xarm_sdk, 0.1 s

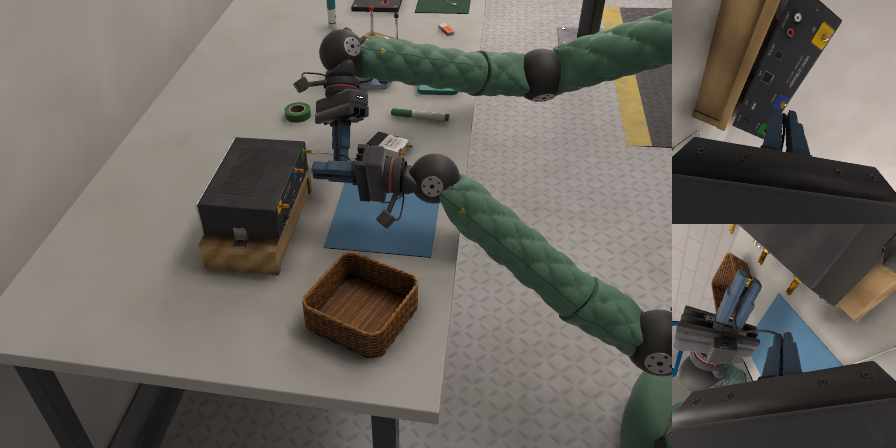R 958 9 952, -4 71 -70, 72 -46 -52, 2. L 985 89 979, 100 -7 0, 2 30 95, 8. Camera 768 1096 1710, 15 -75 -64, -99 -13 -7
right.set_servo_cartesian([957.6, 8.6, 951.9, -143.4, -29.6, 37.0])
right.set_gripper_position(13)
left.set_servo_cartesian([984.9, 89.4, 978.6, 89.8, 17.5, 85.8])
left.set_gripper_position(58)

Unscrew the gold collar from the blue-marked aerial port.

right.set_servo_cartesian([951.6, -2.5, 975.9, -143.4, -29.5, 37.1])
right.set_gripper_position(0)
left.set_servo_cartesian([974.1, 90.4, 982.4, 89.7, 12.1, 85.8])
left.set_gripper_position(228)
